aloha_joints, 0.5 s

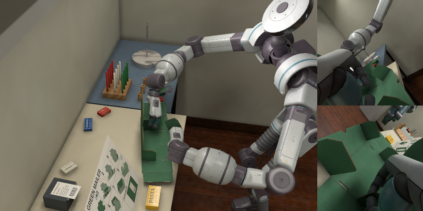R joints 82 44 -71 99 82 -50 -47, 721 -80 838, 25 1 -97, 4 100 2, 0, tips 24 46 134, 28 64 135, 9 57 77. L joints 58 47 -35 97 118 -72 -76, 640 156 916, 1 -50 -87, 13 86 -49, 9, tips 24 -37 134, 26 -79 136, 9 -54 93. Torso joints 467. Base. Camera 1010 1578 2243, -16 -79 -60, -99 17 3
[1.011, 0.825, -0.619, 1.685, 2.055, -1.255, -1.324, 0.07, 0.024, -0.037, 0.134, 0.026, -0.079, 0.136, 0.009, -0.054, 0.093, 1.427, 0.772, -1.247, 1.724, 1.436, -0.880, -0.822, 0.00, 0.024, 0.046, 0.134, 0.028, 0.064, 0.135, 0.009, 0.057, 0.077, 0.467, 0.000, 0.000, 0.000]

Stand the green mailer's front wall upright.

[0.995, 0.829, -0.621, 1.687, 2.051, -1.236, -1.332, 0.07, 0.024, -0.037, 0.134, 0.026, -0.079, 0.136, 0.009, -0.054, 0.093, 1.422, 0.766, -1.247, 1.705, 1.453, -0.881, -0.839, 0.00, 0.026, 0.062, 0.125, 0.031, 0.051, 0.126, 0.009, 0.056, 0.078, 0.466, 0.000, 0.000, 0.000]
